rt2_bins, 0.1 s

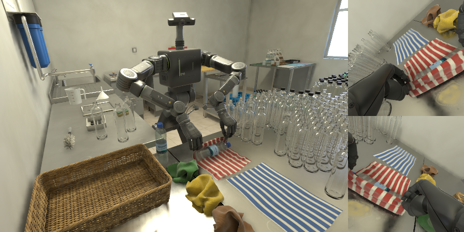R 490 -273 83, 4 16 -99, 100 -9 2, 0, tips 15 45 122, 21 57 126, 4 54 124, -13 51 122, -27 53 109. L 508 -72 85, 2 0 -100, -100 8 -2, 0, tips 19 -47 121, 23 -59 126, 4 -53 124, -13 -51 122, -28 -52 109. Base. Camera 1121 -834 604, -77 52 -38, 57 82 -4

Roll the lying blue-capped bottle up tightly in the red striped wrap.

0 132 127 128 128 128 128 255 128 128 128 128 128 128 128 128 128 128 128 128 128 128 128 132 127 127 128 128 128 255 128 128 128 128 128 128 128 128 128 128 128 128 128 128 128 128 128 128
